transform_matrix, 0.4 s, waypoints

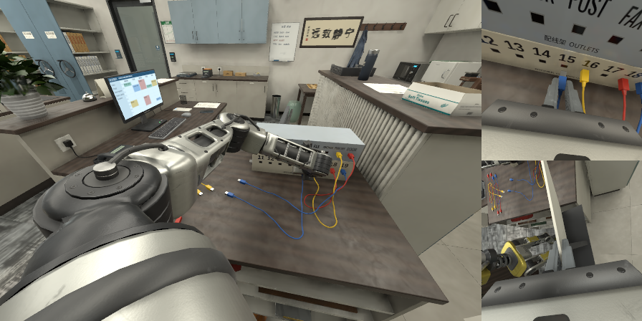R 452 -323 329, 4 58 -82, 77 -54 -35, 4. L 617 363 67, 51 51 -69, 71 -71 0, 14. Base. Head 55 35. Camera 91 72 501, 47 67 -57, 82 -57 0
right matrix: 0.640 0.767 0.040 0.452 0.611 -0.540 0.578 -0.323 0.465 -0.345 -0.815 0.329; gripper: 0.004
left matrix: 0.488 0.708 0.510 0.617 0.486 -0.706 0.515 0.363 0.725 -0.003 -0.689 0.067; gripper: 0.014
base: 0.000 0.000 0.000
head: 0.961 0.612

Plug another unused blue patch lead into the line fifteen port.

right matrix: 0.643 0.765 0.036 0.451 0.609 -0.539 0.582 -0.323 0.465 -0.352 -0.812 0.331; gripper: 0.000
left matrix: 0.489 0.709 0.508 0.617 0.490 -0.705 0.512 0.365 0.721 -0.002 -0.693 0.066; gripper: 0.000
